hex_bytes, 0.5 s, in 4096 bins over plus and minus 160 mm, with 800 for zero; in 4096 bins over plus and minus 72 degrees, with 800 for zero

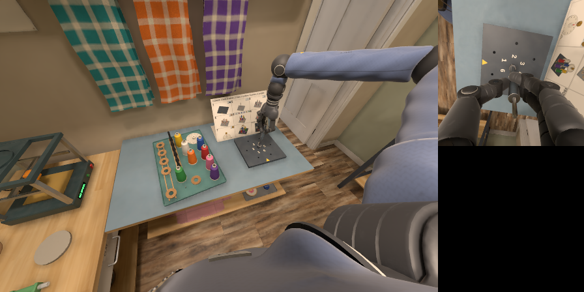R 272 580 671, 0 100 -1, -40 1 92, 1, tips 0 -14 176, 15 5 175, -15 14 177. Base. Camera 764, 0 73 68, 100 0 0

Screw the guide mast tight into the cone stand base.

800800800800800800DFF8007BB80B800831812800849812800800800
